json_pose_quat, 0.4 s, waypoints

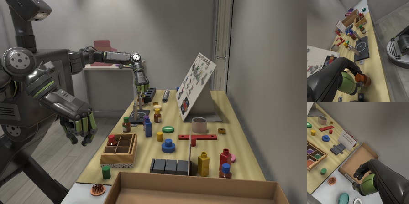R 379 -266 1024, 0 0 -100, 97 25 0, 12, tips 15 33 125, 23 60 125, 6 60 126, -10 40 66, -21 39 60. L 265 532 882, 1 1 -100, -53 85 0, 17, tips 15 -31 124, 23 -63 125, 6 -63 125, -10 -40 63, -21 -39 57. Base. Camera 711 -730 1306, -26 91 -33, 96 27 -3
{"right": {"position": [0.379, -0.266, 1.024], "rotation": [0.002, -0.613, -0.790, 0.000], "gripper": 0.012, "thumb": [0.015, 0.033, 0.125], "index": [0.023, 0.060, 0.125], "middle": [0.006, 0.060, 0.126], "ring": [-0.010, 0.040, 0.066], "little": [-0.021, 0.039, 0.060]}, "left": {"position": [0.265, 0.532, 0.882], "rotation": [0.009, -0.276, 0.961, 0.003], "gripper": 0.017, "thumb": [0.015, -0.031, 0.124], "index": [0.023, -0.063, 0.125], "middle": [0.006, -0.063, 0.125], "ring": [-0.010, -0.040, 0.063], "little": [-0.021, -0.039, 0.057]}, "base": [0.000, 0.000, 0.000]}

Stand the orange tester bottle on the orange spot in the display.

{"right": {"thumb": [0.015, 0.033, 0.124], "index": [0.023, 0.061, 0.125], "middle": [0.006, 0.061, 0.126], "ring": [-0.010, 0.040, 0.065], "little": [-0.021, 0.040, 0.059]}, "left": {"position": [0.265, 0.531, 0.884], "gripper": 0.002, "thumb": [0.016, -0.040, 0.122], "index": [0.023, -0.057, 0.124], "middle": [0.006, -0.060, 0.124], "ring": [-0.010, -0.040, 0.058], "little": [-0.021, -0.040, 0.054]}}
